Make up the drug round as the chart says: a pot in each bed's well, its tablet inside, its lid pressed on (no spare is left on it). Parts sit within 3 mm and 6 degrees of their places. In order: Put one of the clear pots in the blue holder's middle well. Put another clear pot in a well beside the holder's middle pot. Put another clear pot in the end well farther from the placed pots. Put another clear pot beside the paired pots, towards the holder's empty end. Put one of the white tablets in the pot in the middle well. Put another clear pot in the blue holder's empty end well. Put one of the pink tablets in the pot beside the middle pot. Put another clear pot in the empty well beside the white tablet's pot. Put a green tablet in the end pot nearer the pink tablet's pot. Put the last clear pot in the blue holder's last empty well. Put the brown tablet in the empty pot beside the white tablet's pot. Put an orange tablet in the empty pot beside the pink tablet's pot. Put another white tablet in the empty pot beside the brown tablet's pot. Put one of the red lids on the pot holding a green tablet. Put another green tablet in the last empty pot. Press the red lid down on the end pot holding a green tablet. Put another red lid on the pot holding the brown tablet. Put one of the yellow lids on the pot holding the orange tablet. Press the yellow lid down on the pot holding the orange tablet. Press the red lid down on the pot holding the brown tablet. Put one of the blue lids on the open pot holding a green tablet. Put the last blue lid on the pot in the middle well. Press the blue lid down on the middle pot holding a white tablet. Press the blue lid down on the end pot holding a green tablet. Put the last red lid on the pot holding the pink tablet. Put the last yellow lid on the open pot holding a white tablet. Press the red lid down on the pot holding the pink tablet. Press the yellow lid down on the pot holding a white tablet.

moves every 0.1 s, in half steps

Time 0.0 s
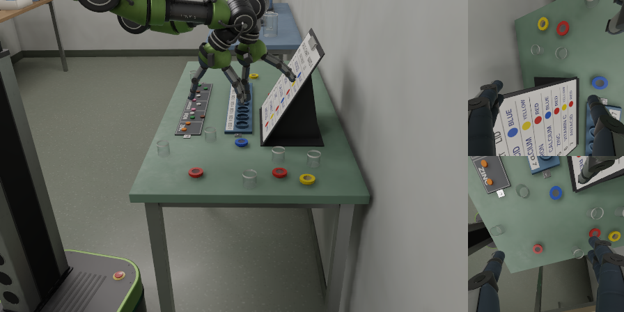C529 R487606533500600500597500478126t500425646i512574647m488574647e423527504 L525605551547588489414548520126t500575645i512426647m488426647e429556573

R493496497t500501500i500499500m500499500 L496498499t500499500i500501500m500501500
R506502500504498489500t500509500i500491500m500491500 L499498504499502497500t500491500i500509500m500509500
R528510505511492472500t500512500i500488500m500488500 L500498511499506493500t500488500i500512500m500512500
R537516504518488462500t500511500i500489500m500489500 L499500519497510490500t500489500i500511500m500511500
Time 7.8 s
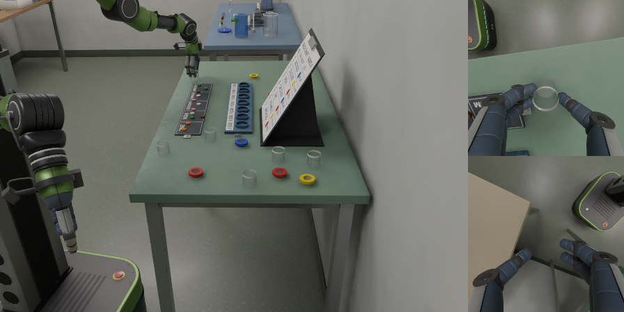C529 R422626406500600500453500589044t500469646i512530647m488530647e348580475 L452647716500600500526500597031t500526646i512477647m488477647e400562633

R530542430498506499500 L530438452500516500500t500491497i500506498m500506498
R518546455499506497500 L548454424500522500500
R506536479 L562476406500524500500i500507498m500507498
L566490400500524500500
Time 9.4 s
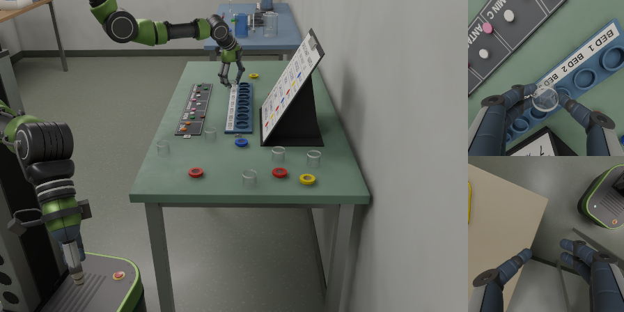C529 R427634396500600500457500590044t500469646i512530647m488530647e354579469 L497639651500600500575500567029t500524645i512478646m488478646e406570604

L556504415500522500500
L544508434498516499500
L525512460498510499500
L511512483
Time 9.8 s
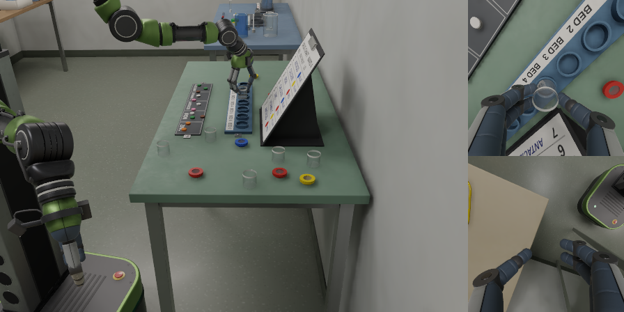C529 R427634396500600500457500590044t500469646i512530647m488530647e354579469 L506640638500600500581500558029t500524645i512478646m488478646e411569601

L501508496
hold
hold
hold
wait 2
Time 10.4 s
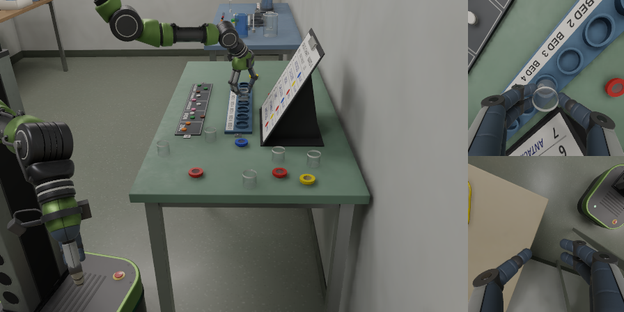C529 R427634396500600500457500590044t500469646i512530647m488530647e354579469 L506641637500600500582500558029t500524645i512478646m488478646e411568601

L496498500
hold
hold
hold
L496506500
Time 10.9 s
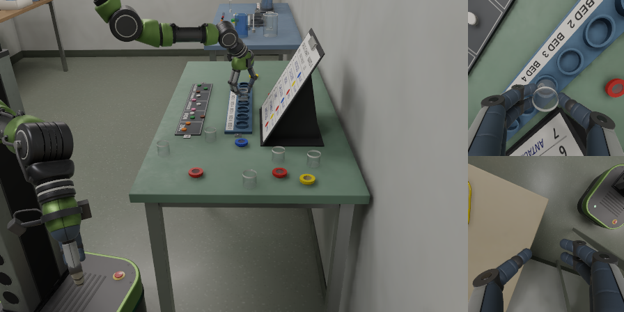C529 R427634396500600500457500590044t500469646i512530647m488530647e354579469 L506641637500600500582500558029t500524645i512478646m488478646e411569601

L495516502
L497518503
L497514501
L498508499
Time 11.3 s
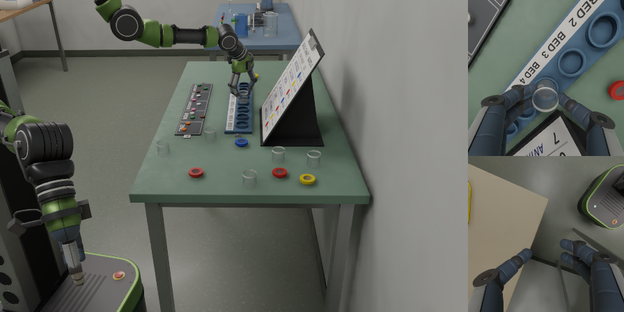C529 R427634396500600500457500590044t500469646i512530647m488530647e354579469 L506644638500600500582500558029t500524645i512478646m488478646e411568602

hold
hold
hold
L497498501
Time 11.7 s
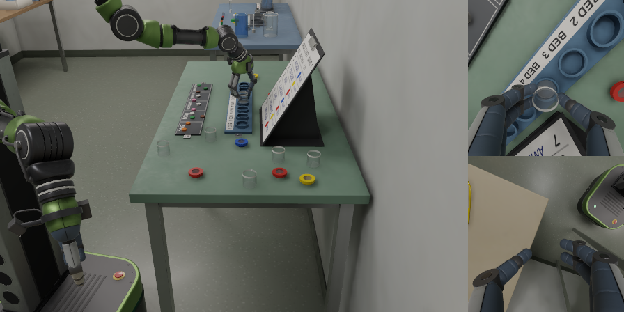C529 R427634396500600500457500590044t500469646i512530647m488530647e354579469 L506645638500600500582500558029t500524645i512478646m488478646e411568602

Lt500494499i500505499m500505499
Lt500498500i500502500m500502500
L497500501t500501500i500499500m500499500
Lt500502500i500498500m500498500
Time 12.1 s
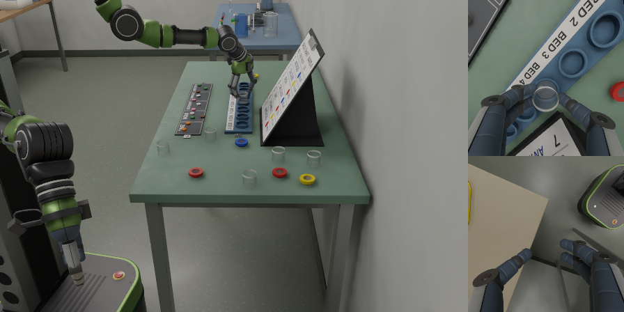C529 R427634396500600500457500590044t500469646i512530647m488530647e354579469 L506645638500600500582500558031t500526645i512477647m488477647e411568602

L498494499t500503500i500497500m500497500
L498464495500502500500t500504500i500496500m500496500
L496436483500504500500t500505500i500494500m500494500
L488430450500510500500t500503500
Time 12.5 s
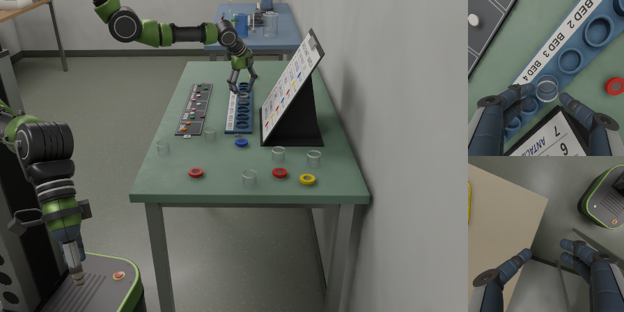C529 R427634396500600500457500590044t500469646i512530647m488530647e354579469 L506638636500600500583500556041t500530645i512472647m488472647e410569601

L479446412500516500500
L475468386500520500500
L474482377500520500500
L473492375500520500500
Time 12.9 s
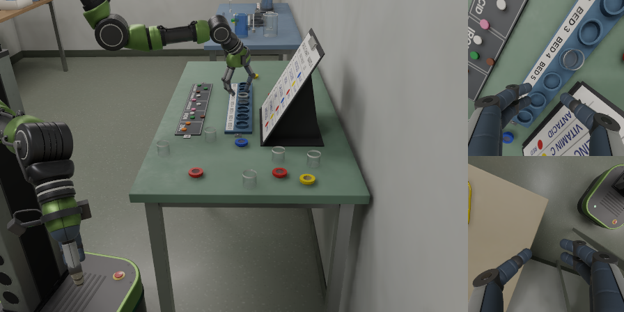C529 R427634396500600500457500590044t500469646i512530647m488530647e354579469 L502633616500600500589500546044t500531645i512470647m488470647e402574594

L473498375500520500500
L472500377500520500500
L475502380500520500500
L477506396497518501500
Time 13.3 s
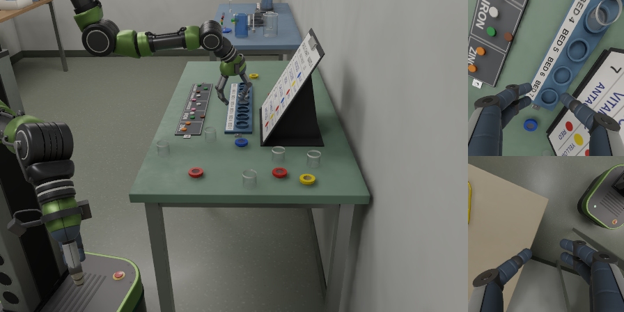C529 R427634396500600500457500590044t500469646i512530647m488530647e354579469 L497633594500600501594499535044t500531645i512470647m488470647e394576588

L482508417497514501500
L488506450
hold
L497500497
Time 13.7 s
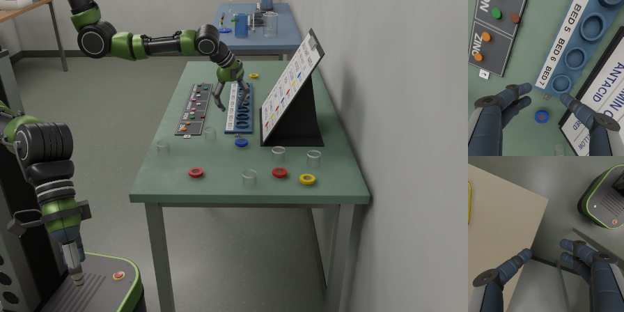C529 R427634396500600500457500590044t500469646i512530647m488530647e354579469 L496634586500600500595500531044t500531645i512470647m488470647e392577586

L497500501
hold
hold
B502504501
B506512504
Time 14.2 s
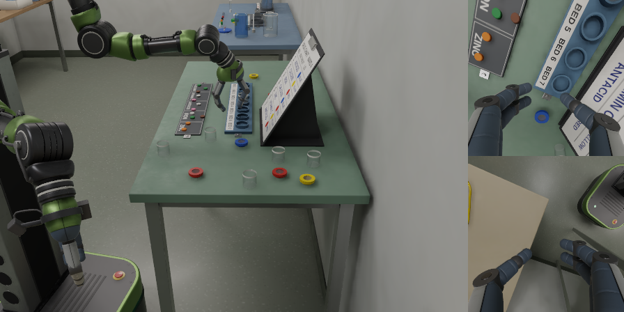C529 R427634396500600500457500590044t500469646i512530647m488530647e354579470 L496634586500600500595500531044t500531645i512470647m488470647e393577586

B511522507
B515531509
B519538511
B523545513
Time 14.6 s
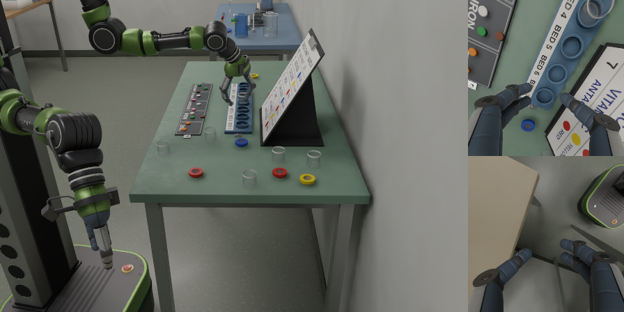C529 R439634409500600500454500589044t500469646i512530647m488530647e365579481 L503634601500600500594500533044t500531645i512470647m488470647e400577598

B525551516
B527556517
B528559518
B530561518
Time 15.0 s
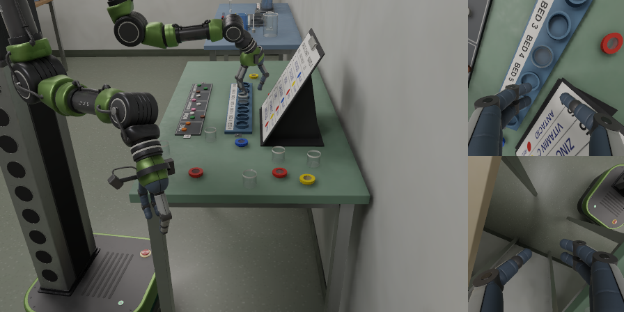C529 R462634435500600500450500587044t500469646i512530647m488530647e384579503 L516634629500600500593500538044t500531645i512470647m488470647e413577622

B530562519
B530562519
B529560518
B528556517
